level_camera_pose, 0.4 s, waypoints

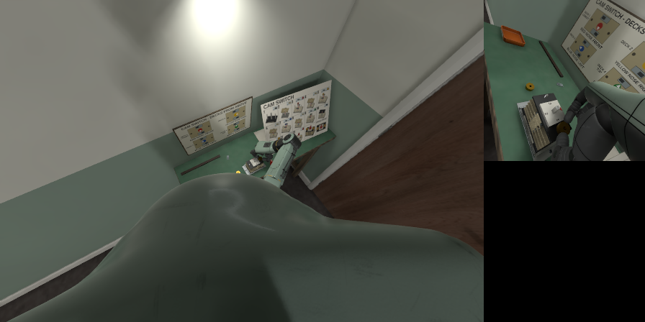R 112 894 471, -3 100 1, -91 -3 41, 11, tips 23 35 128, 24 76 131, 8 54 76, -14 51 68. Camera 965, 0 89 45, 100 0 0
R528723368497600501409497541011t500500500i500500500m500500500r500500500

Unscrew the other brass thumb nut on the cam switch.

R528723367499600502450497587014t500498501i500504500m500499507r500497507
